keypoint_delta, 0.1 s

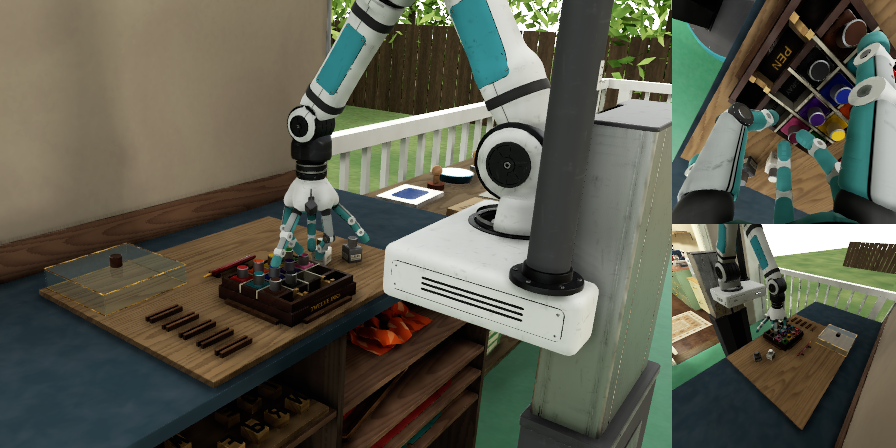R -31 462 1214, 3 100 1, -61 1 79, 32, tips 0 -24 146, 107 -35 135, 14 19 147, -14 20 147, -107 -35 134. Base. Camera 560, 1 32 95, 100 -4 0

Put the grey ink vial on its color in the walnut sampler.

R523500543501499494499500503t500500500i506499494m500501500r500500500l495498497 B500500500
